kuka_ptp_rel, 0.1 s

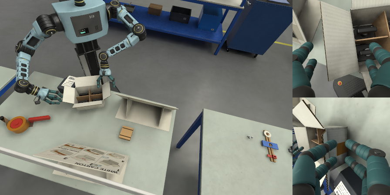R joints -34 43 30 100 -81 73 -89, 360 -388 919, 39 64 -66, -24 -62 -74, 14, tips 19 -15 131, 19 15 131, -19 15 131, -19 -16 131. L joints 82 16 -115 112 -144 63 -3, 415 -52 929, 48 -26 -84, -49 -87 -1, 100, tips 19 58 131, 19 -58 131, -19 -58 131, -19 58 131. Torso joints 795. Base. Camera 1159 -267 1835, -44 37 -81, 56 83 8

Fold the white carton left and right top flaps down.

R: PTP_REL {A1 0.06, A2 0.36, A3 -0.68, A4 2.83, A5 -1.01, A6 -0.96, A7 3.17}
R: GRIP(9.4)
R: SET_thumb({thumb_x 0.0, thumb_y -1.9, thumb_z 1.0})
R: SET_index({index_x 0.0, index_y 3.7, index_z 2.0})
R: SET_middle({middle_x 0.0, middle_y 4.1, middle_z 2.0})
R: SET_ring({ring_x 0.0, ring_y -1.8, ring_z 1.0})
L: PTP_REL {A1 0.21, A2 -1.94, A3 1.17, A4 -0.41, A5 1.29, A6 1.51, A7 0.11}
L: GRIP(99.8)
